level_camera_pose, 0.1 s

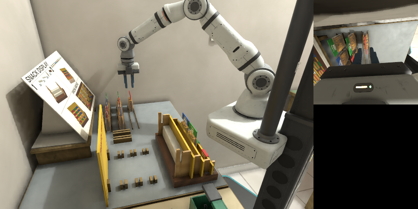R -151 386 998, 0 100 0, 97 0 23, 23. Base. Camera 537, 0 45 89, 100 0 0
R462597500500600500597500523023 B500500500

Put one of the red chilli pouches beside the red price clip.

R462598500
